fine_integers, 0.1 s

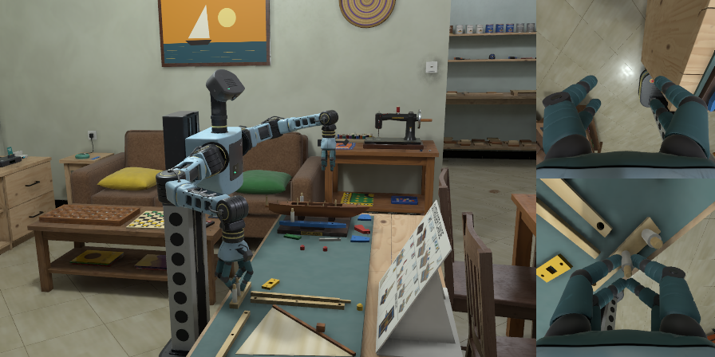R 292 -692 46, 0 0 -100, -71 -71 0, 8, tips 19 -11 131, 19 13 131, -19 7 128, -19 -6 128. L 440 394 161, 0 0 -100, 1 -100 0, 74, tips 19 45 131, 19 -45 131, -19 -45 131, -19 45 131. Base. Camera 694 -2080 687, -21 95 -23, 98 21 -2
29176,-69188,4649,29018,-12019,-32,789,1855,-1093,13072,1857,1317,13065,-1857,674,12810,-1857,-597,12807,43971,39374,16141,31391,168,36,7364,1876,4490,13080,1857,-4495,13143,-1857,-4483,13118,-1857,4475,13089,0,0,0

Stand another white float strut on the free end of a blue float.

29179,-69211,6559,29014,-12024,-24,0,1855,-296,12764,1857,33,12566,-1857,326,12669,-1857,-218,12650,43966,39377,16142,31387,169,37,7437,1875,4539,13159,1857,-4532,13141,-1857,-4545,13114,-1857,4511,13087,2,5,1
